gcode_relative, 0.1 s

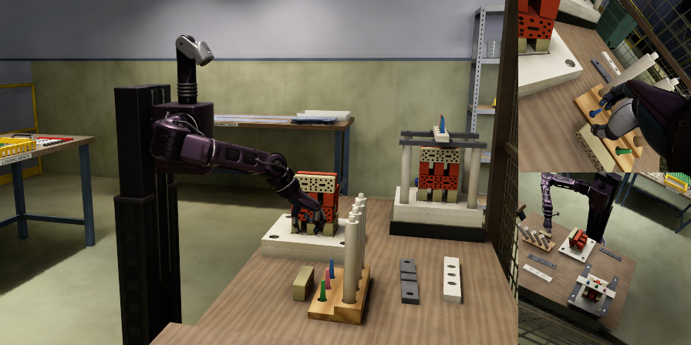R 502 -272 143, 0 0 -100, 95 32 0, 34, tips 12 16 104, 20 63 105, 5 63 105, -8 34 55, -18 33 50. Base. Camera 750 -1594 586, -27 94 -21, 96 28 0

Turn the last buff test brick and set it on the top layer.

G91 G1 X0.5 Y-14.0 Z-10.6 A-0.1 B0.1 C-3.8 S34.6
